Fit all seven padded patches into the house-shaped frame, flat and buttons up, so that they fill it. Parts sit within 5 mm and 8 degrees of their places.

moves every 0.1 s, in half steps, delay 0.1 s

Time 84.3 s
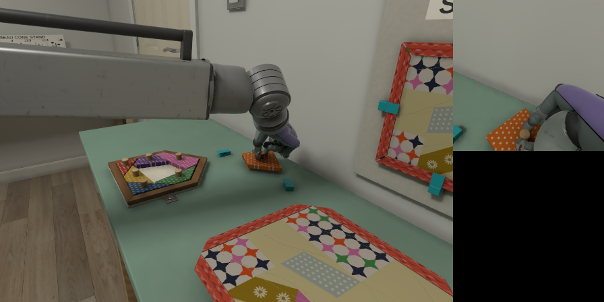C524 R520566400469588537581504559000t514536622i516562622m507533575r492529568l483531561e491520354

hold
hold
R500478497
R498460499m500500501r499500500l501501502
R494440498500506500500
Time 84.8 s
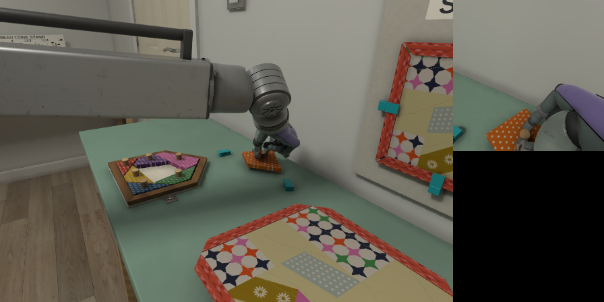C524 R520565400469588537581504559000t515536622i516562622m507533577r492530569l483530562e491519354

R488440496500512500500
R478454493502524501500
R471476492500532500500
R463492491500538500500
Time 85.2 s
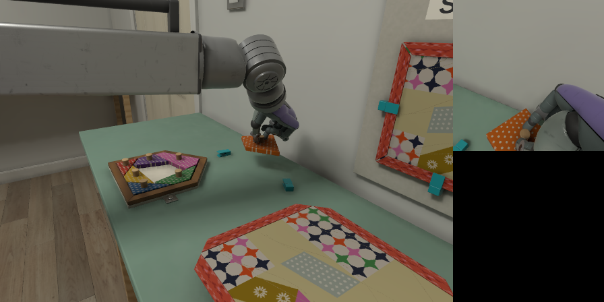C524 R518555399472588539585504553000t515536622i516562622m507533578r492530570l483531563e487510354

R461496492500540500500
R459498490499544502500
R459498490499544502500
R461498492499544502500
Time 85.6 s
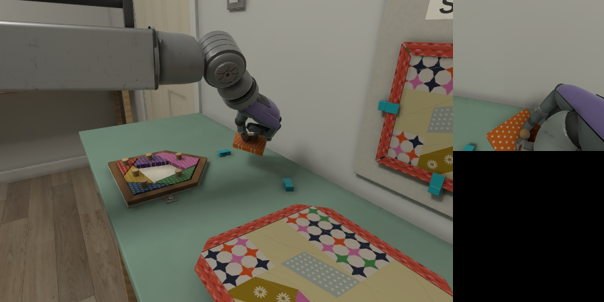C524 R511554398482588545596504529000t515536622i516562622m507533578r492530570l483531563e471509355

R461498492500542500500t502505499i501495500m500500499
R461498492500542500500m500500498r500499498l501500500
R461498492499544502500t501506498i501494499m500500497r500499496l501500499
R461498492499544502500t501508498i501492498m500499497l501500498
